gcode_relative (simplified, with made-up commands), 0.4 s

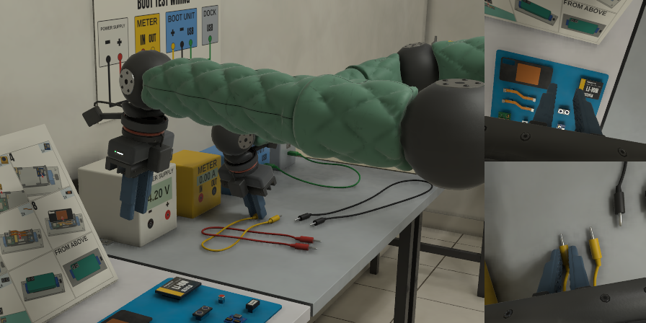R 884 -205 776, -18 -38 -91, -91 41 1, 11. L 992 271 936, 16 -6 -98, -29 -96 1, 24. Base. Camera 587 1404 1349, 19 -94 -27, -98 -20 1

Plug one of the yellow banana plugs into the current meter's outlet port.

T1 G91 G1 X2.2 Y-1.4 Z9.8 A0.0 B0.0 C0.2 S0.0
T2 G91 G1 X0.0 Y0.0 Z0.0 A0.0 B0.0 C0.0 S24.7
